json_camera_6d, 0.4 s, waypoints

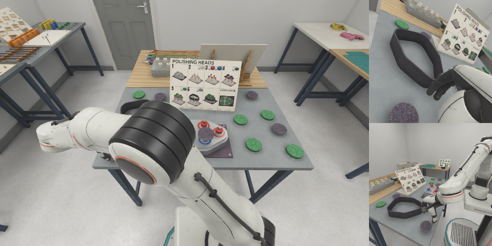R -314 121 744, 1 67 74, 60 -60 53, 90, tips 21 10 176, 34 122 178, 9 122 178, -14 57 94, -31 55 84. Base. Camera 712, 0 -66 -75
{"arm": {"position": [-0.314, 0.121, 0.744], "rotation": [-0.797, -0.446, 0.408, 0.605, -0.597, 0.528], "gripper": 0.090, "thumb": [0.021, 0.010, 0.176], "index": [0.034, 0.122, 0.178], "middle": [0.009, 0.122, 0.178], "ring": [-0.014, 0.057, 0.094], "little": [-0.031, 0.055, 0.084]}, "base": [0.000, 0.000, 0.000]}

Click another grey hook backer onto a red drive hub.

{"arm": {"position": [-0.348, 0.135, 0.754], "rotation": [-0.798, -0.449, 0.402, 0.603, -0.593, 0.533], "gripper": 0.091, "thumb": [0.022, 0.010, 0.177], "index": [0.034, 0.122, 0.178], "middle": [0.009, 0.122, 0.178], "ring": [-0.014, 0.057, 0.093], "little": [-0.030, 0.055, 0.084]}, "base": [0.000, 0.000, 0.000]}
